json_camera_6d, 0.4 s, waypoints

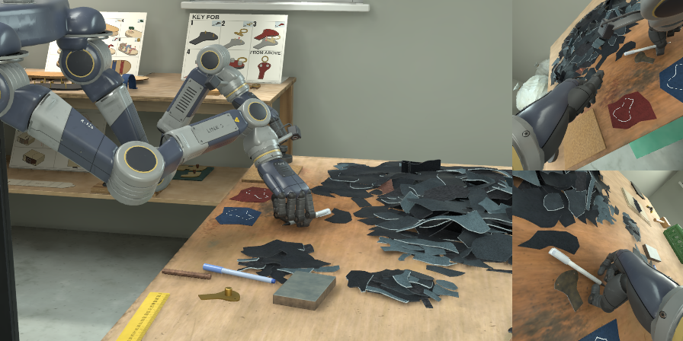R 73 114 1675, 0 97 25, 66 19 -72, 10, tips 18 29 106, 18 65 108, 6 43 74, -10 40 65, -22 39 59. L 9 -42 1894, 0 97 25, -97 -7 24, 0, tips 64 -96 80, 22 -62 92, 5 -63 97, -12 -58 92, -30 -53 80. Base. Camera 532, 0 -97 -25
{"right": {"position": [0.073, 0.114, 1.675], "rotation": [0.749, -0.166, 0.642, 0.663, 0.194, -0.723], "gripper": 0.010, "thumb": [0.018, 0.029, 0.106], "index": [0.018, 0.065, 0.108], "middle": [0.006, 0.043, 0.074], "ring": [-0.010, 0.040, 0.065], "little": [-0.022, 0.039, 0.059]}, "left": {"position": [0.009, -0.042, 1.894], "rotation": [-0.247, 0.242, -0.938, -0.969, -0.065, 0.238], "gripper": 0.000, "thumb": [0.064, -0.096, 0.080], "index": [0.022, -0.062, 0.092], "middle": [0.005, -0.063, 0.097], "ring": [-0.012, -0.058, 0.092], "little": [-0.030, -0.053, 0.080]}, "base": [0.000, 0.000, 0.000]}

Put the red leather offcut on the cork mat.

{"right": {"position": [0.073, 0.090, 1.668], "rotation": [0.749, -0.165, 0.642, 0.663, 0.195, -0.723], "gripper": 0.011, "thumb": [0.018, 0.029, 0.106], "index": [0.018, 0.065, 0.108], "middle": [0.006, 0.043, 0.074], "ring": [-0.010, 0.040, 0.066], "little": [-0.022, 0.039, 0.059]}, "left": {"position": [0.009, -0.042, 1.894], "rotation": [-0.247, 0.243, -0.938, -0.969, -0.065, 0.239], "gripper": 0.000, "thumb": [0.064, -0.095, 0.080], "index": [0.022, -0.062, 0.092], "middle": [0.005, -0.063, 0.097], "ring": [-0.012, -0.058, 0.092], "little": [-0.030, -0.053, 0.080]}, "base": [0.000, 0.000, 0.000]}
